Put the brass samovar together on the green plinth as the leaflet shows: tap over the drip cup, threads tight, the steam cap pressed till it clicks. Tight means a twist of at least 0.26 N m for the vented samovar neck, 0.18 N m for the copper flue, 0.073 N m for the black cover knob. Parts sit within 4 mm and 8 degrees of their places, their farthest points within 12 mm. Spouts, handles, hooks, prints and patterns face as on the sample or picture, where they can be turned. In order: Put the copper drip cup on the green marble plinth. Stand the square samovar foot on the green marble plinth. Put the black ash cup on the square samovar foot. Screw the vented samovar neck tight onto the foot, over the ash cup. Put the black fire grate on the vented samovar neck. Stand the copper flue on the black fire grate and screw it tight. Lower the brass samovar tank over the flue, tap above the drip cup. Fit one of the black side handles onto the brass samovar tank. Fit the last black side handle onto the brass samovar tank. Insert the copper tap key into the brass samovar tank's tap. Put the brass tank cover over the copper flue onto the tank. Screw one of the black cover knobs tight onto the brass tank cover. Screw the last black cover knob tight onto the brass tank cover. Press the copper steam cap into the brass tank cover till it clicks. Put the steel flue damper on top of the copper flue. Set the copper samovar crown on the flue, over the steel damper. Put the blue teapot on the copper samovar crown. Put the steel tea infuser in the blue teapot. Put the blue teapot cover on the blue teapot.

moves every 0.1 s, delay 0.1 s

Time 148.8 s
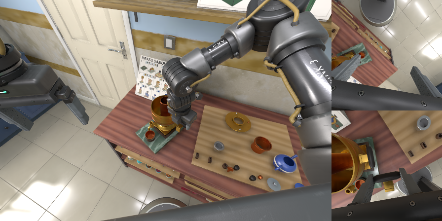C549 R517625338513598515578500437054e558523338 L439561293500600500401500485110e380487270

R468482522501479500500
R467483523501479500500
R467484523501479500500
R469486524501479500500
R469488526501478500500
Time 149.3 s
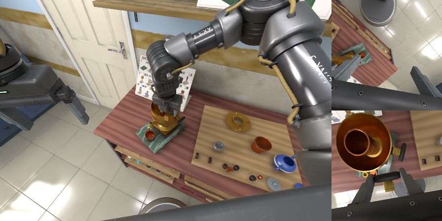C549 R503617348507598519593500464054e550518335 L439561293500600500401500485110e379487270

R471490527501478500500
R472493527501479500500
R472495528501479500500
R474498529501479500500
R476500530501479501500
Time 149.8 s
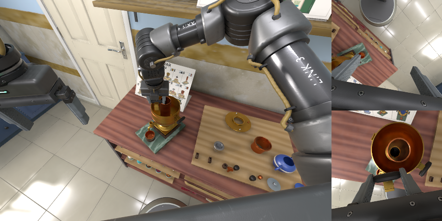C549 R487613362500598522600500502054e541518333 L439561293500600500401500485110e379487270

R479504532501479501500
R482507532501478500500
R486510532501479500500
R489512532502479501500
R493515532501479501500e493526505
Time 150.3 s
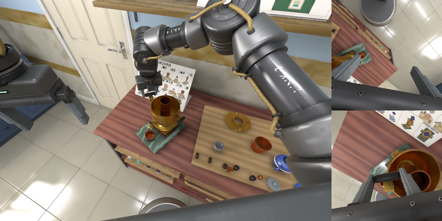C549 R478616377492597521593500537054e534523333 L439561293500600500401500485110e379487270

R497518531501479500500e495529505
R501519529501479500500e496533506
R504519527501480501500e497531505
R505515520501485501500e497526503
R504510513501490500500e498518502
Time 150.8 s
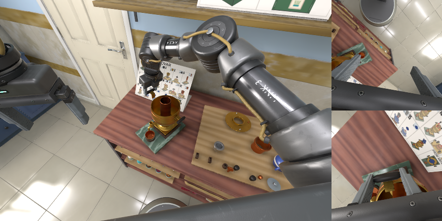C549 R477624391484597518575500566054e531537335 L439561293500600500401500485110e379487270

R502504505501495500500e498509500
Re500502500
hold
hold
hold
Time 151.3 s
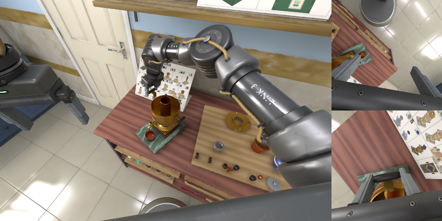C549 R477626393483597518571500570054e530541335 L439561293500600500401500485110e379487270

R500501499
R500503498500499500500
R500505497
R500506498
R500506499
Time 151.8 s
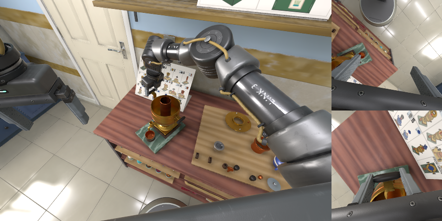C549 R477627393483597518570500571054e531541335 L439561293500600500401500485110e379487270

R500506500
R500505500
R500505500
R500505500
R500506500
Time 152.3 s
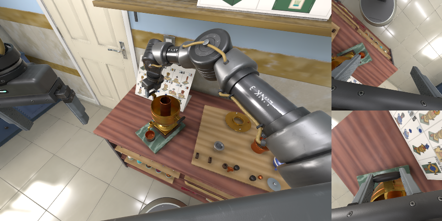C549 R477630393483597518570500571054e530543336 L439561293500600500401500485110e379487270

R500506500
R500506500
R500506499
R500506499
R500505499
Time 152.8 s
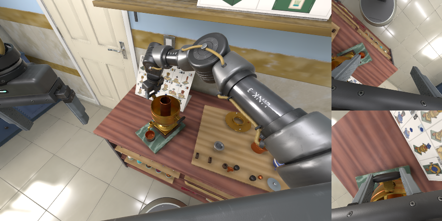C549 R477633393483597518570500571054e530545336 L439561293500600500401500485110e379487270

R500505500
R501505500
R501506500
R501506500
R500506500
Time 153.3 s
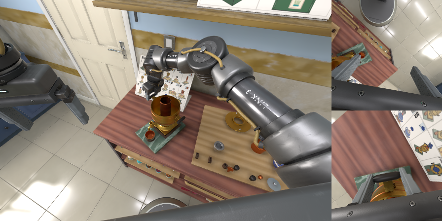C549 R477635393483597518570500571054e530547336 L439561293500600500401500485110e379487270

R500505499
R500505499
R501505498e501508501
R500500500e500500500 Le500500500
hold
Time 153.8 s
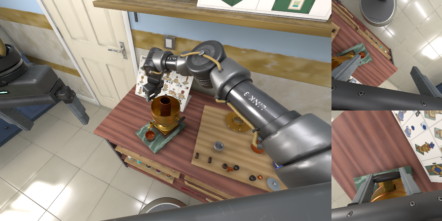C549 R477639393483597518570500571054e529551336 L439562293500600500401500485110e379488270

hold
hold
hold
hold
R500500500500500500513
hold
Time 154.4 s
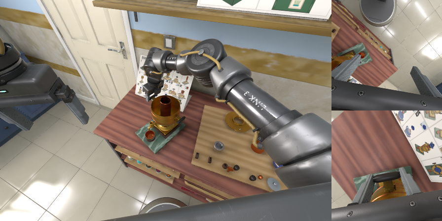C549 R477638393483597518570500571054e529549335 L439561293500600500401500485110e379487270

R501499500
hold
hold
R501492498e504497501
R503481496e510489502
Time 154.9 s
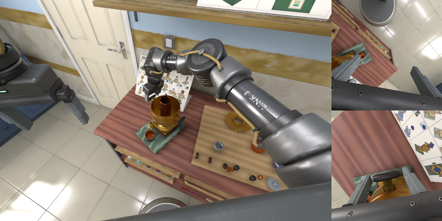C549 R477637393483597518570500571067e529549335 L439561293500600500401500485110e379487270

R510466492499499499500
R518456488498498499460
R528452483498498498460
R537458478498498498460
R545468475498498498500
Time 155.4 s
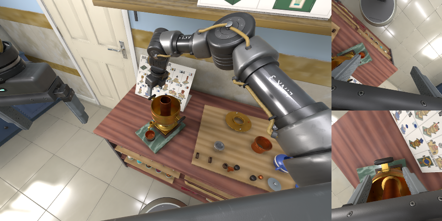C549 R485619387484597516569499572067e540536338 L439560293500600500401500485110e380487270

R550477472497498498500
R552486470497498498460
R553493468497498498471
R553498466497498498500
R552503465497498498500
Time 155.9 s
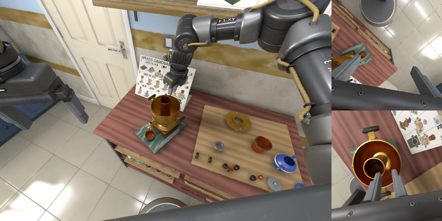C549 R509611374486598513567500575023e567524338 L439560293500600500401500485110e379487269

R551507464497499498500
R550511463497499497500e547500490
R548515462e545500488
R546517461498498498500e542504487
R544520461498498498500
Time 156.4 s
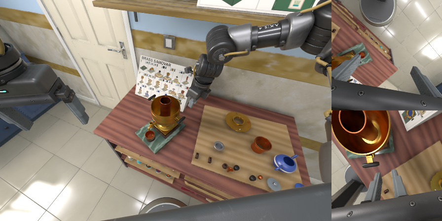C549 R532616357489599509565500576023e591523334 L439561293500600500401500485110e379487270

R543521461497498497500
R541524461497498497500
R540526460
R537528460498498498500
R536530460498498498500e528520487
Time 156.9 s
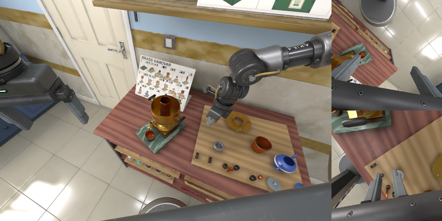C549 R552627339493600506563500578023e610529328 L439561293500600500401500485110e379487270

R534532460498498498500e526524487
R532533460498499498500e528533485
R531535459498499497500e526538485
R529536460498499497500e524539484
R528538461498498497500e523541481 Le500500500
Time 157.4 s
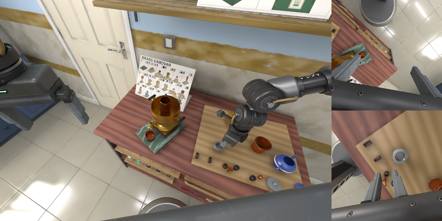C549 R568643320496600503560500580023e623543321 L439561293500600500401500485110e379487270

R526540462498498498500
R522537466498499498500
R517529473
R511521482499499499500
R506513489
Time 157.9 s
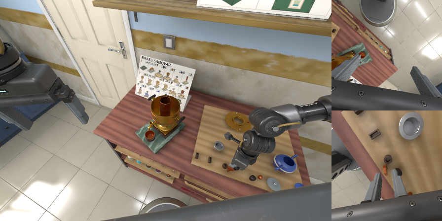C549 R579659305499600500559500581023e632560312 L439561293500600500401500485110e379487270

R503506495
hold
R500500500
hold
hold
R498506500500499500500
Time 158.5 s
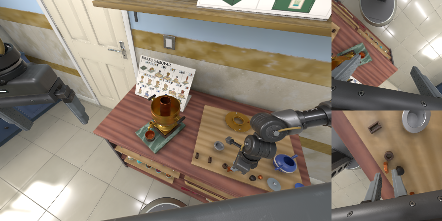C549 R580662302500600500558501581023e634563310 L439561293500600500401500485110e379487270

R497514501500498499500
R498520500500498499500
R499520500
R500518500
R500513500
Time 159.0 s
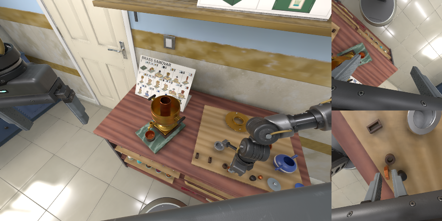C549 R580669303501600500557500582023e632567311 L439561293500600500401500485110e379487270

R500507499
R500503500
hold
R500500500501500500477
hold
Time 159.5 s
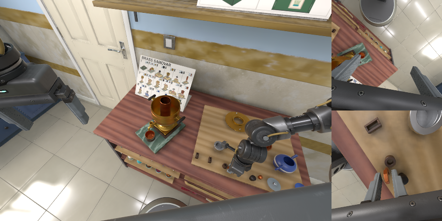C549 R580672303501600500557500582023e632569311 L439561293500600500401500485110e379487270

hold
hold
hold
hold
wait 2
R500486500
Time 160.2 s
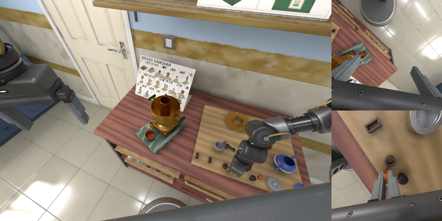C549 R580672303501600500557499582007e632570311 L439561293500600500401500485110e379487270

R497473501
R486463506500501500500
R473463511499502500500
R458467517499502500500
R448474521500503500500
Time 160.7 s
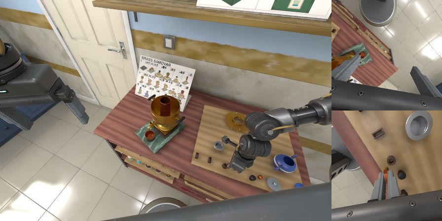C549 R575660305500600500558500582007e628563316 L439561293500600500401500485110e379487270

R443480522500503499500
R441483523500503500500
R442484523500503500500e436482531
R442485523500503500500
R442484523500503500500
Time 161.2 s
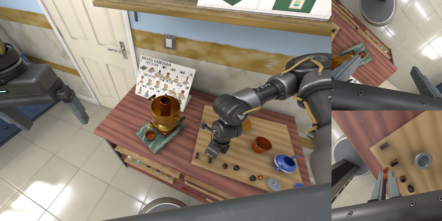C549 R549650314501600500561500579007e599555335 L439561293500600500401500485110e379487270

R442484523
R442483524500502501500
R443483524500503501500
R444481525501503501500e450483503
R445480525501503500500e450480501
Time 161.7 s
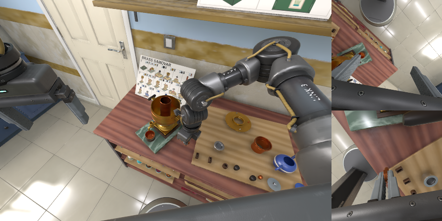C549 R521642325500600499565500576007e573548342 L439561293500600500401500485110e379487270

R445479526e448472497
R445479528500503501500e452475495
R447480532500503501500
R450483534500503501500
R457493535501502500500
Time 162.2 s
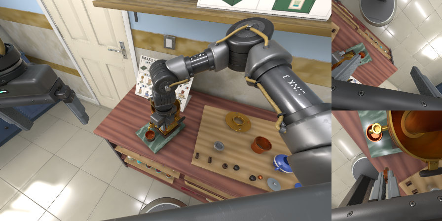C549 R495633338500600500568500573007e550538340 L439561293500600500401500485110e380487270

R464501535501502500500
R477508528
R488509519
R496507509
hold
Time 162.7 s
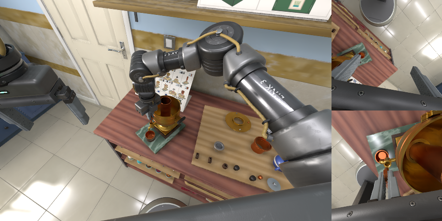C549 R480632351501600500570500571007e534540336 L439561293500600500401500485110e380487270

R501500500500501500500
R501500500
hold
hold
R501501500
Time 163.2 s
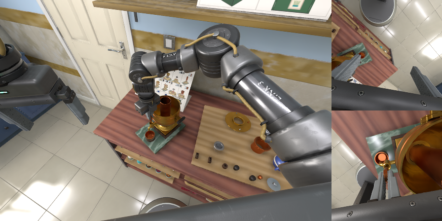C549 R479634353500600500571500571007e533541336 L439561293500600500401500485110e379487270

R502503500
R502505500500499500500
R501506500
R500506500
R500505499
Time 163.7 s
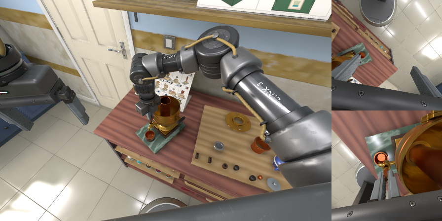C549 R479635353500600500570500571007e533542336 L439561293500600500401500485110e379487270

R500505499
R500505499
R500506500
R500505500
R500505500
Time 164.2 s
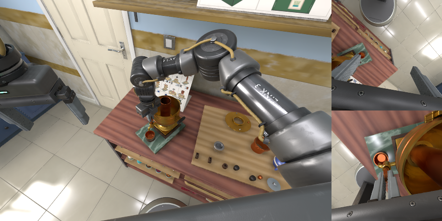C549 R479638353500600500570500571007e532544336 L439561293500600500401500485110e379487270

R500505500
R500506500
R500506500
R501506500
R501505499
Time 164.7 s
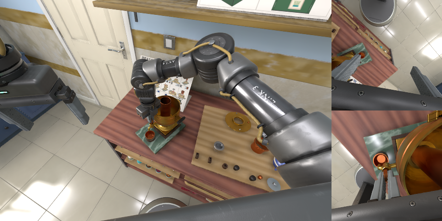C549 R479641353500600500570500571007e532546336 L439561293500600500401500485110e379487270

R501504499
hold
R501503500
hold
R500500501
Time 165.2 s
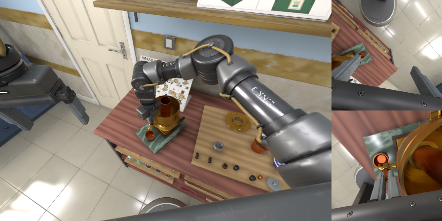C549 R479642353500600500570500571007e532547337 L439561293500600500401500485110e379487270

R501500501
hold
hold
hold
hold
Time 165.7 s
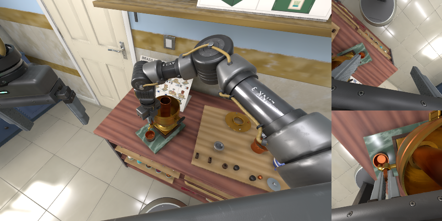C549 R479642353500600500570500571007e532547337 L439561293500600500401500485110e379487270

R501501500500500500513
hold
R501500501
hold
R500498500
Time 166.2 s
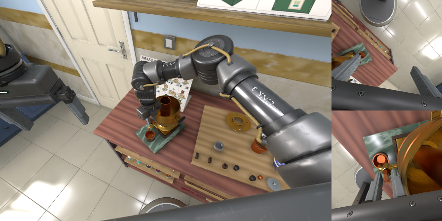C549 R479642353500600500570500571020e532547336 L439561293500600500401500485110e379487270

R500490499
R500480499
R505474496
R511475489500501500540
R523473482500501500540
